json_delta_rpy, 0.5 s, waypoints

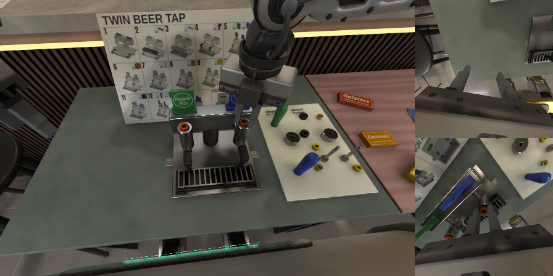R 338 -111 162, 0 0 -100, -50 -86 0, 18. L 321 274 210, 0 0 -100, -35 -94 0, 59. Base. Head -6 55. Camera 111 -7 429, 57 -6 -82, -10 -99 0

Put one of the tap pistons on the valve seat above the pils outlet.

{"right": {"position": {"x": 0.8, "y": -0.6, "z": 5.2}, "rotation": {"roll": -0.1, "pitch": -0.1, "yaw": -0.1}, "grip": 0.30}, "left": {"position": {"x": 0.2, "y": -0.1, "z": 0.0}}, "base": {"forward": -0.1, "left": 0.0, "turn_left": 0.0}, "head": {"pan": -0.2, "tilt": -0.1}}
